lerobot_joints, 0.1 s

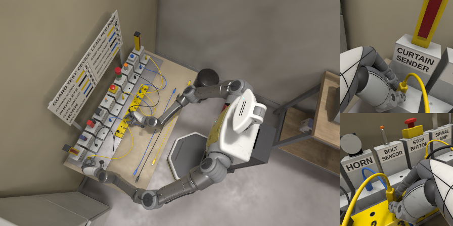R joints 38 9 -75 64 -33 -59 159, 683 90 56, 57 54 -62, 76 -64 14, 0, tips 18 44 132, 17 67 137, 7 48 68, -11 46 61. L joints 33 48 -56 54 -3 -5 135, 778 443 64, 47 -53 -71, -76 -65 -2, 2, tips 16 -37 134, 17 -62 135, 7 -49 68, -11 -47 60. Torso joints 870. Base. Camera 341 439 1580, 4 -34 -94, -91 -40 10
{"right_j1.pos": 37.7, "right_j2.pos": 8.8, "right_j3.pos": -75.3, "right_j4.pos": 64.5, "right_j5.pos": -32.9, "right_j6.pos": -58.7, "right_j7.pos": 159.1, "right_grip.pos": 0, "right_thumb_x.pos": 17.6, "right_thumb_y.pos": 43.7, "right_thumb_z.pos": 132.1, "right_index_x.pos": 16.9, "right_index_y.pos": 67.4, "right_index_z.pos": 137.1, "right_middle_x.pos": 7.2, "right_middle_y.pos": 48.2, "right_middle_z.pos": 68.0, "right_ring_x.pos": -10.8, "right_ring_y.pos": 46.2, "right_ring_z.pos": 60.6, "left_j1.pos": 32.9, "left_j2.pos": 47.8, "left_j3.pos": -56.4, "left_j4.pos": 53.7, "left_j5.pos": -2.7, "left_j6.pos": -5.3, "left_j7.pos": 134.8, "left_grip.pos": 2, "left_thumb_x.pos": 16.4, "left_thumb_y.pos": -37.2, "left_thumb_z.pos": 134.0, "left_index_x.pos": 17.4, "left_index_y.pos": -61.6, "left_index_z.pos": 135.4, "left_middle_x.pos": 6.7, "left_middle_y.pos": -48.5, "left_middle_z.pos": 68.1, "left_ring_x.pos": -10.6, "left_ring_y.pos": -46.8, "left_ring_z.pos": 60.2, "t1.pos": 870.2, "forward.pos": 0.0, "left.pos": 0.0, "turn_left.pos": 0.0}

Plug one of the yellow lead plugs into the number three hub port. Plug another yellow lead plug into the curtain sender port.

{"right_j1.pos": 37.7, "right_j2.pos": 9.1, "right_j3.pos": -74.5, "right_j4.pos": 66.0, "right_j5.pos": -31.5, "right_j6.pos": -59.8, "right_j7.pos": 156.6, "right_grip.pos": 0, "right_thumb_x.pos": 20.7, "right_thumb_y.pos": 70.5, "right_thumb_z.pos": 119.8, "right_index_x.pos": 23.9, "right_index_y.pos": 27.0, "right_index_z.pos": 118.2, "right_middle_x.pos": 7.1, "right_middle_y.pos": 47.7, "right_middle_z.pos": 68.4, "right_ring_x.pos": -10.8, "right_ring_y.pos": 45.5, "right_ring_z.pos": 60.9, "left_j1.pos": 32.9, "left_j2.pos": 48.6, "left_j3.pos": -56.8, "left_j4.pos": 54.8, "left_j5.pos": -2.5, "left_j6.pos": -5.7, "left_j7.pos": 135.2, "left_grip.pos": 0, "left_thumb_x.pos": 19.4, "left_thumb_y.pos": -69.2, "left_thumb_z.pos": 119.0, "left_index_x.pos": 23.8, "left_index_y.pos": -29.2, "left_index_z.pos": 118.4, "left_middle_x.pos": 6.7, "left_middle_y.pos": -48.0, "left_middle_z.pos": 68.4, "left_ring_x.pos": -10.6, "left_ring_y.pos": -46.1, "left_ring_z.pos": 60.6, "t1.pos": 869.4, "forward.pos": 0.0, "left.pos": -0.1, "turn_left.pos": 0.0}
